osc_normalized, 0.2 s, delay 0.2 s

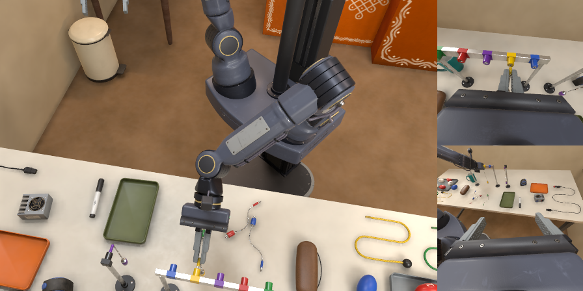R 357 -412 402, 55 67 -50, 77 -64 -1, 110. L 624 292 217, 67 49 -56, 59 -81 0, 6. Camera 783 520 1090, -39 -41 -83, -72 69 0

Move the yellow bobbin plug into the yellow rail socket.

[0.000, 0.000, 0.000, 0.000, 0.000, 0.000, -1.00, 0.011, 0.007, -0.002, 0.000, 0.000, 0.000, 1.00]
